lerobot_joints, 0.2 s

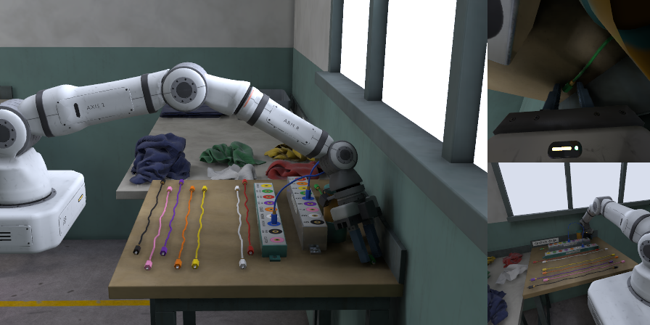R joints 3 71 50 -31 44 -112, 852 -115 877, 29 -37 -88, 78 62 0, 32. Torso joints 569. Camera 532 -1305 1420, 3 96 -27, 100 -3 0
{"j1.pos": 2.6, "j2.pos": 71.2, "j3.pos": 49.9, "j4.pos": -30.8, "j5.pos": 44.0, "j6.pos": -111.6, "grip.pos": 29, "t1.pos": 568.9}

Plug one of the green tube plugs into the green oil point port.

{"j1.pos": 2.7, "j2.pos": 71.3, "j3.pos": 49.9, "j4.pos": -30.4, "j5.pos": 43.8, "j6.pos": -111.8, "grip.pos": 29, "t1.pos": 568.9}
